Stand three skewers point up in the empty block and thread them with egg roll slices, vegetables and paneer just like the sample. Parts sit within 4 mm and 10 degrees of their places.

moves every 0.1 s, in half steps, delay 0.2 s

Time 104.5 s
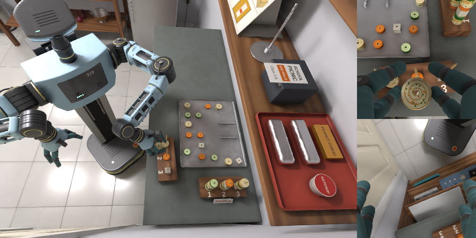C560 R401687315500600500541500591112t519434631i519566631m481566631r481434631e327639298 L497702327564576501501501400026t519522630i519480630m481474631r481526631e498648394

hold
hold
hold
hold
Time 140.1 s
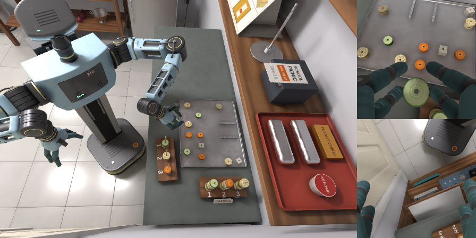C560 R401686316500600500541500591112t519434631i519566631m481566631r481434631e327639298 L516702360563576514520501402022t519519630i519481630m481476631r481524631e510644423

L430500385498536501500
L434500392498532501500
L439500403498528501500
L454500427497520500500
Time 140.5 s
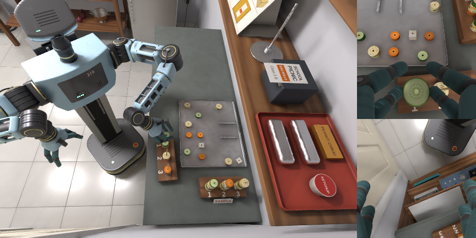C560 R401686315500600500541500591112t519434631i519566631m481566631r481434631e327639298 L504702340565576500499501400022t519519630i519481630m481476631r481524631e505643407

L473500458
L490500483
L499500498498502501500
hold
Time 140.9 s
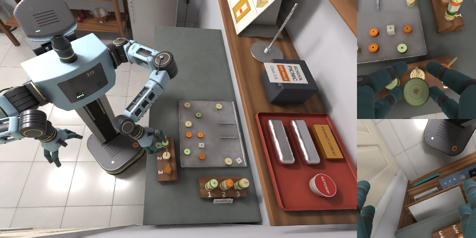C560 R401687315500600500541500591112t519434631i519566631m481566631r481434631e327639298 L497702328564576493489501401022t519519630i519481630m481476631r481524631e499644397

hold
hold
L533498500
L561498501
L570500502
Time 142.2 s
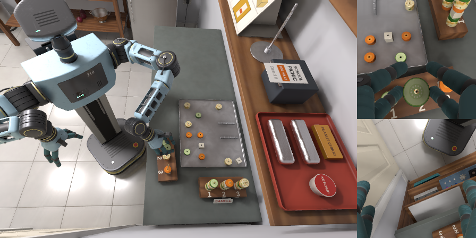C560 R401686315500600500541500591112t519434631i519566631m481566631r481434631e327639298 L507706327564577493488500401022t519519630i519481630m481476631r481524631e502646400

L497606500
L497580502
L498550504
L500522503
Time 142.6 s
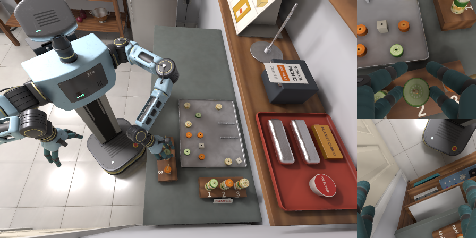C560 R401686315500600500541500591112t519434631i519566631m481566631r481434631e327639298 L507722326564577493488501401022t519519630i519481630m481476631r481524631e501654396

hold
hold
hold
hold
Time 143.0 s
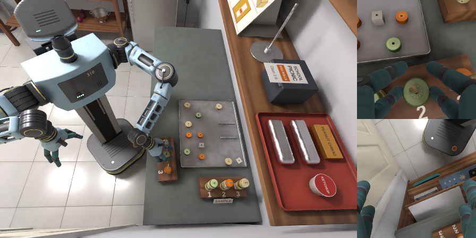C560 R401686315500600500541500591112t519434631i519566631m481566631r481434631e327639298 L507729326564577493488500401022t519519630i519481630m481476631r481524631e501657395

hold
L501498504
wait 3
Lm500505499
Lt500504501i500496501m500502500r500498500
Lt500510501i500490501m500495500r500505500
Lt500514501i500486501m500491500r500509500
Li500488501m500491500r500510500
Lr500507500
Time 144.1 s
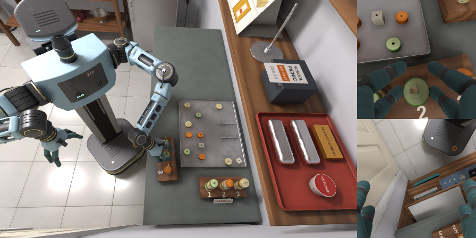C560 R401686315500600500541500591112t519434631i519566631m481566631r481434631e327639298 L507729327564577492488500401028t519523631i519478630m481475631r481525631e501657396

L500500503i500496500m500497500r500503500
hold
L500498503
L500492503
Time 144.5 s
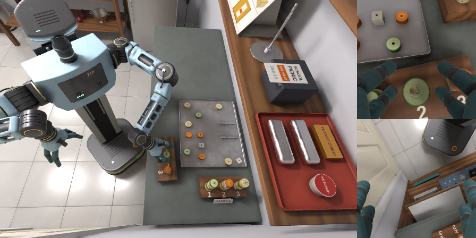C560 R401686315500600500541500591112t519434631i519566631m481566631r481434631e327639298 L507729327564577492488500401051t519534631i519467631m481466631r481534631e501657396

L500478503
L501444504
L502408503
L504378502e503436520
L505364504
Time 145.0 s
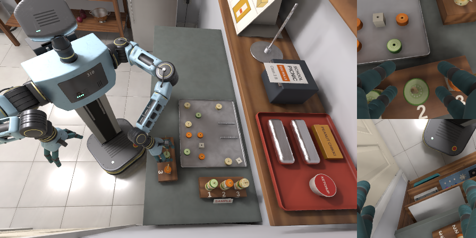C560 R401686315500600500541500591112t519434631i519566631m481566631r481434631e327639298 L507726327564577492488500401051t519534631i519466631m481466631r481534631e501656396

L520366510
L539382518
L570434530500498500500
L596492540500494500500
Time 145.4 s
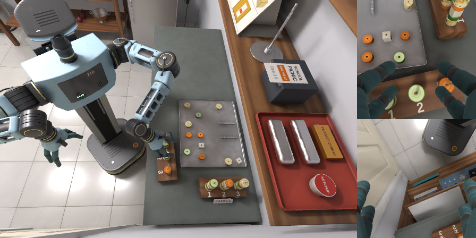C560 R401686315500600500541500591112t519434631i519566631m481566631r481434631e327639298 L508704327564577492488500401051t519534631i519466631m481466631r481534631e502645400

L605544546500492500500
L603576547500490500500
L597592545499488498500
L591600541500488497500
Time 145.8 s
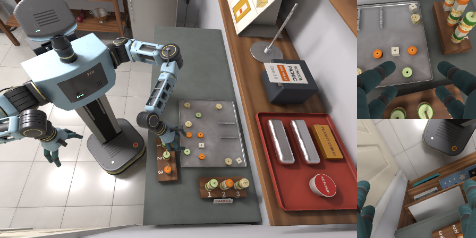C560 R401686315500600500541500591112t519434631i519566631m481566631r481434631e327639298 L522699332564577494490500400051t519534631i519466631m481466631r481534631e506643409

L587604539500488497500
L587606539499488498500
L586606540499488498500
L585604539500488500500
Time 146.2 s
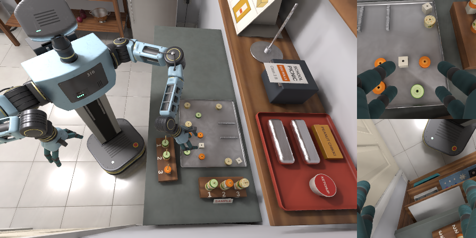C560 R401686316500600500541500591112t519434631i519566631m481566631r481434631e327639298 L538715339564577498497500400051t519534631i519466631m481466631r481534631e509651413

L578598536500490500500e498544491
L566584531e497540490
L543554520499496498500
L521526512
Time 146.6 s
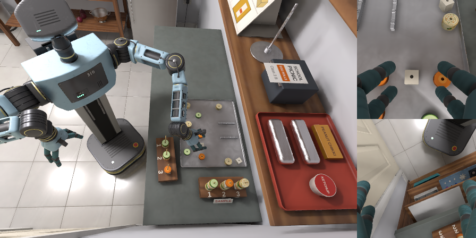C560 R401686316500600500541500591112t519434631i519566631m481566631r481434631e327639298 L553733346564577503504501400051t519534631i519466631m481466631r481534631e510660414

hold
hold
hold
hold
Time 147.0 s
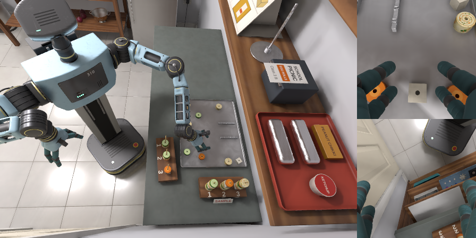C560 R401686316500600500541500591112t519434631i519566631m481566631r481434631e327639298 L559740348564577504506501400051t519534631i519466631m481466631r481534631e510663413

hold
hold
L497500500
hold
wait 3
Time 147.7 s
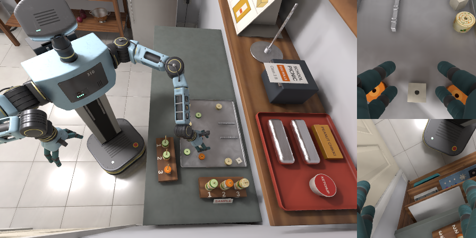C560 R401686316500600500541500591112t519434631i519566631m481566631r481434631e327639298 L558740348564576504506500400051t519534631i519466631m481466631r481534631e510663413

L498524501500504500500t500488500i500512500m500512500r500488500
L498544501500508500500
L498544501t500487500i500512500m500512500r500488500
Lt500494500i500512500m500512500r500488500
Lt500494500i500505500m500505500r500494500
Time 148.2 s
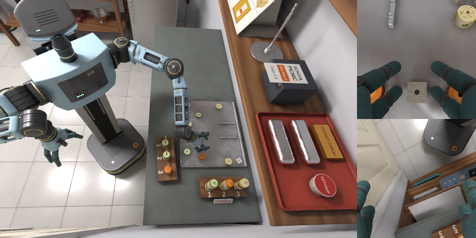C560 R401686316500600500541500591112t519434631i519566631m481566631r481434631e327639298 L558744348564576503504501400033t519524632i519475631m481475631r481525631e510665412

Lt500495500i500505500m500501500r500499500
Lt500497499i500503499m500504498r500495498
Lt500498499i500504499m500507498r500493498
Lr500493498
